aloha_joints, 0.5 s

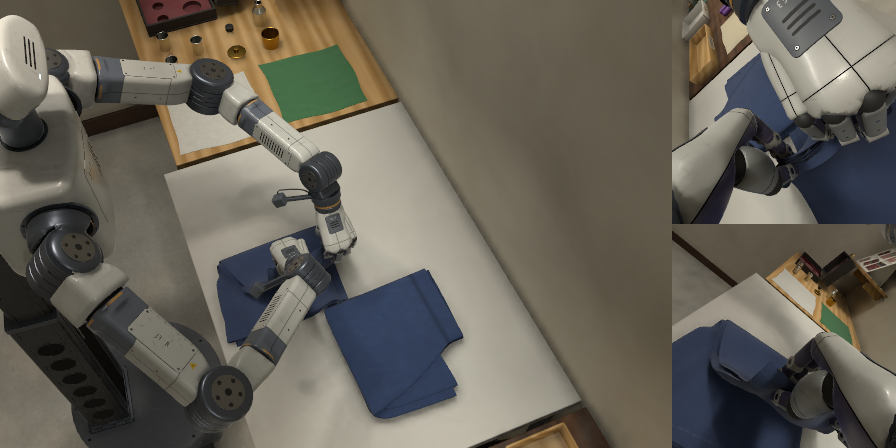R joints 49 48 -74 99 103 -52 -65, 445 -108 116, -1 16 -99, -10 98 16, 2, tips 14 34 125, 22 51 126, 4 51 126, -12 46 121, -27 49 109. L joints 67 5 -87 63 83 -56 -31, 556 -95 117, -2 16 -99, -10 98 16, 1, tips 17 -35 125, 22 -51 126, 8 -52 126, -13 -47 122, -28 -49 109. Torso joints 815. Base. Camera 335 -955 1559, 15 54 -83, 96 -29 -1
[1.174, 0.091, -1.513, 1.094, 1.453, -0.985, -0.537, 0.01, 0.017, -0.035, 0.125, 0.022, -0.051, 0.126, 0.008, -0.052, 0.126, -0.013, -0.047, 0.122, -0.028, -0.049, 0.109, 0.857, 0.841, -1.286, 1.719, 1.802, -0.906, -1.140, 0.02, 0.014, 0.034, 0.125, 0.022, 0.051, 0.126, 0.004, 0.051, 0.126, -0.012, 0.046, 0.121, -0.027, 0.049, 0.109, 0.815, 0.000, 0.000, 0.000]

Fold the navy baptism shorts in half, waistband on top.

[1.131, -0.060, -1.521, 0.872, 1.445, -0.959, -0.613, 0.00, 0.020, -0.072, 0.107, 0.019, -0.030, 0.116, 0.005, -0.041, 0.120, -0.013, -0.047, 0.122, -0.028, -0.050, 0.109, 0.790, 0.861, -1.263, 1.610, 1.908, -0.914, -1.341, 0.01, 0.019, 0.072, 0.107, 0.018, 0.030, 0.116, 0.005, 0.039, 0.120, -0.012, 0.044, 0.119, -0.027, 0.050, 0.109, 0.815, 0.000, 0.000, 0.000]
